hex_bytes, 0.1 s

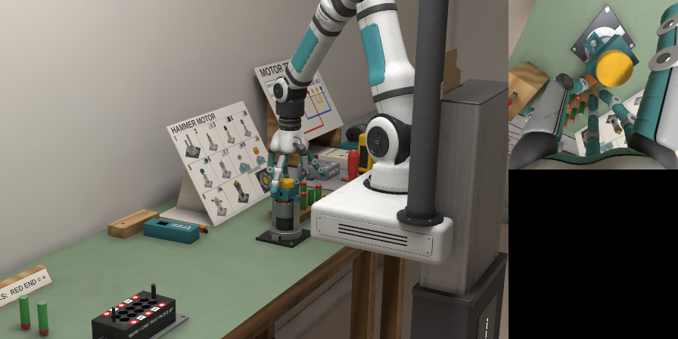R 95 612 2009, 0 100 0, -77 0 64, 21, tips 0 -18 146, 112 -36 130, 11 15 147, -11 15 147, -108 -35 134. Base. Camera 1594, 0 27 96, 100 0 0

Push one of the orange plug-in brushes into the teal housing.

7DE800800800800800DD1800800800800800800800800800800800800800800800800800800
